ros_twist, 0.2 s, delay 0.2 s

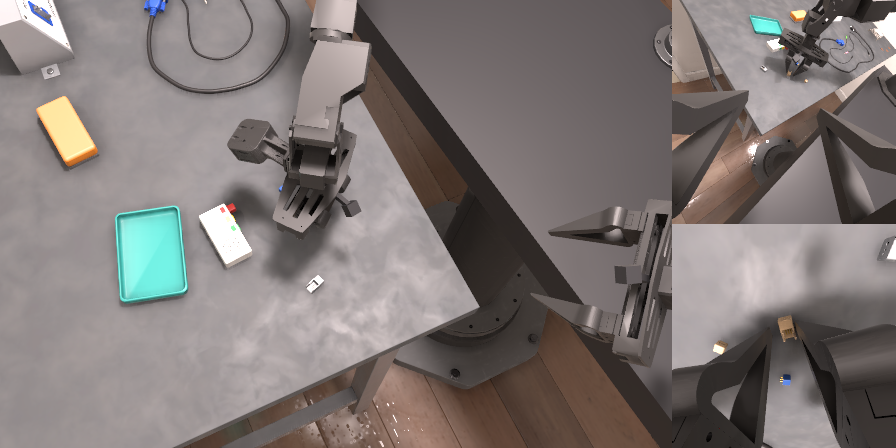R 391 -44 797, -3 2 -100, 83 55 -2, 23. L 268 203 999, 46 -68 -57, -75 -64 16, 66. Camera 603 287 1623, -25 -34 -91, -86 50 5

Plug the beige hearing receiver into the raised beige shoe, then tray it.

right_twist: {linear: {x: 0.009, y: -0.011, z: 0.027}, angular: {x: 0.57, y: 0.36, z: -0.02}}
right_gripper: {position: 0.023}
left_twist: {linear: {x: 0.000, y: 0.000, z: 0.000}, angular: {x: 0.00, y: 0.00, z: 0.00}}
left_gripper: {position: 0.066}
